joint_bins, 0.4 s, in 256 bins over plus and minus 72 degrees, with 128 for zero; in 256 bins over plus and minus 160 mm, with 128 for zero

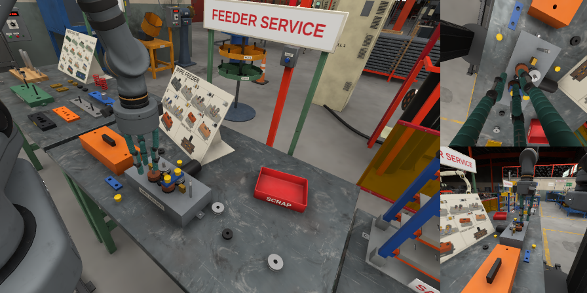R joints -70 67 26 136 -4 20 16, 378 168 960, 1 1 -100, 32 95 1, 32. Torso joints 847. Base. Camera 178 -286 1385, 60 53 -60, 70 -71 7

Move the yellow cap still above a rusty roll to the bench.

145 124 129 127 130 127 75 64 128 128 128 128
